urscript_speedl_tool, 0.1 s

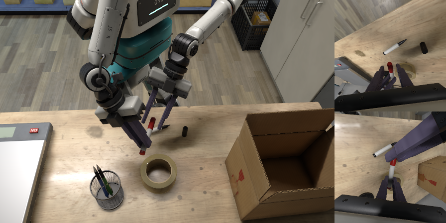R -46 652 372, 44 88 -19, 86 -47 -19, 15. L -23 652 449, -36 79 -50, 93 28 -22, 44. Camera 748, 3 80 60, 100 -4 0

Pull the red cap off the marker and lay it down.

speedl(in_tool([0.000, 0.000, 0.000, 0.00, 0.00, 0.00]), a=5) # right
rq_move(253) # right
speedl(in_tool([0.000, 0.000, 0.000, 0.00, 0.00, 0.00]), a=5) # left
rq_move(247) # left
